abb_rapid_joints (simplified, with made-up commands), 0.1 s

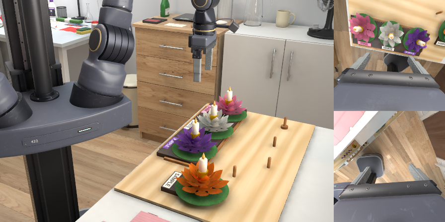R joints 9 8 -10 96 -19 70 -14, 394 -392 283, 0 0 -100, 0 -100 0, 110. L joints 7 -13 -37 123 -27 55 8, 206 440 215, 0 0 -100, 63 -78 0, 109. Torso joints 511. Base. Camera 1106 -193 585, -79 44 -42, 49 87 0
T_ROB_R: MoveAbsJ [9.0,8.4,-10.3,95.8,-18.6,70.2,-13.6], v10, fine, tool0;
T_ROB_R: g_MoveTo 110.0;
T_ROB_L: MoveAbsJ [6.8,-13.1,-37.3,123.1,-27.1,55.4,7.9], v10, fine, tool0;
T_ROB_L: g_MoveTo 109.4;
Set_torso [510.7];
Set_base [0.0,0.0,0.0];

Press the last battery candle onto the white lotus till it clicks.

T_ROB_L: MoveAbsJ [8.1,-19.4,-33.8,125.3,-29.7,60.3,10.0], v300, fine, tool0;
T_ROB_L: g_MoveTo 110.0;
